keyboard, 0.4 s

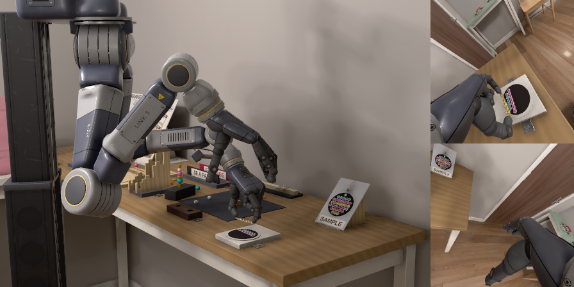R 44 276 1154, 0 100 0, 99 0 11, 96, tips 15 -12 123, 21 106 124, 4 106 125, -13 107 122, -28 104 102. L 70 477 1515, 1 100 0, -65 0 76, 36, tips 16 -12 114, 15 -82 115, 6 -45 63, -10 -42 56, -22 -41 51. Base. Camera 528, 0 18 98, 100 2 0

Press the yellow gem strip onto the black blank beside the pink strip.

L> a10 f18 s23 e5 x15
